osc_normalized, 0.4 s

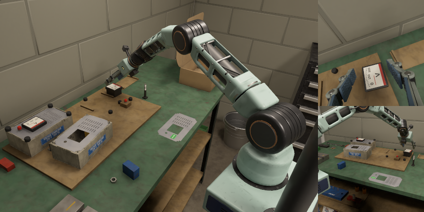R 851 -147 100, 69 9 -71, 12 -99 -1, 78. Base. Camera -85 584 691, 55 -64 -53, -74 -67 5

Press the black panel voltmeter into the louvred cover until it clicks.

[-0.008, -0.005, -0.108, -0.011, 0.009, -0.012, -0.12, 0.000, 0.000, 0.000]
